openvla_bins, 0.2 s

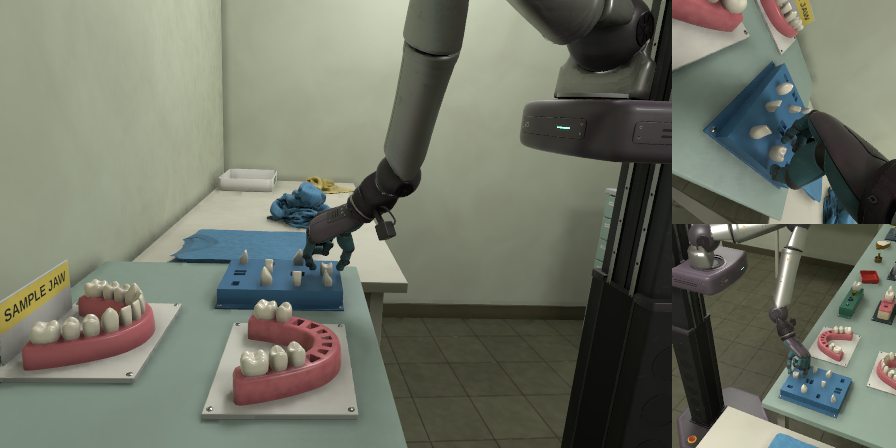R -19 80 907, -6 75 66, -100 -3 -6, 23, tips 15 21 124, 15 73 126, 6 44 74, -10 40 66, -22 39 60. Base. Camera 352, 4 -97 -24

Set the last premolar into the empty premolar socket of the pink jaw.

128 130 128 128 128 128 42 128 132 128 128 124 128 128 128 128 128 128 128 128 128 128 128 128 128
